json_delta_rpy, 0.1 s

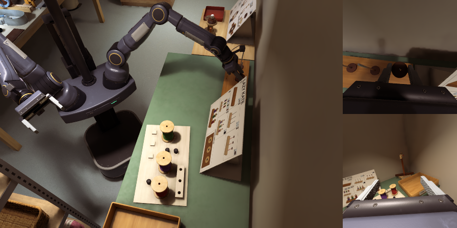R 432 -219 400, 94 32 -7, 32 -94 -9, 110. L 529 682 178, 44 44 -78, 71 -70 0, 42. Camera 1125 -69 1089, -52 28 -81, 54 84 -6

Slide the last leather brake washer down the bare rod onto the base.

{"left": {"position": {"x": 0.1, "y": 0.0, "z": -13.4}, "grip": 0.30}}
